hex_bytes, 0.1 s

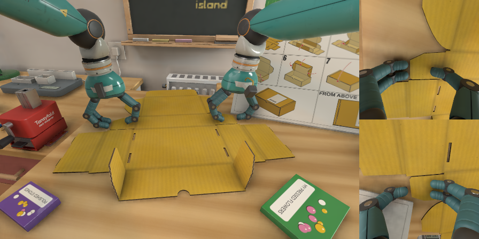R 142 267 427, -9 100 -1, -99 -9 -9, 40, tips 0 -29 129, 12 28 131, -12 28 131. L -168 267 400, 9 100 2, 99 -9 8, 40, tips 0 29 129, 12 -28 130, -12 -28 130. Base. Head 0 32. Camera 267, 0 53 85, 100 0 0

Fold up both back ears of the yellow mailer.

800800800800800800AD9800800800800800800800800800800800800800800800AE4800800800800800800800800800800800800800800
